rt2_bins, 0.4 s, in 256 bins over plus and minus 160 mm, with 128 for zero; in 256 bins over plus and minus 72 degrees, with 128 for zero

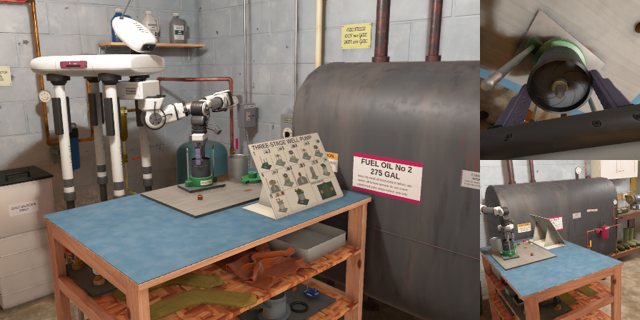R 534 -184 135, 0 0 -100, 11 -99 0, 83. Base. Camera 1122 -1962 542, -22 95 -21, 97 22 -1

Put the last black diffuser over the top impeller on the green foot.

0 128 128 125 128 128 128 32 128 128 128
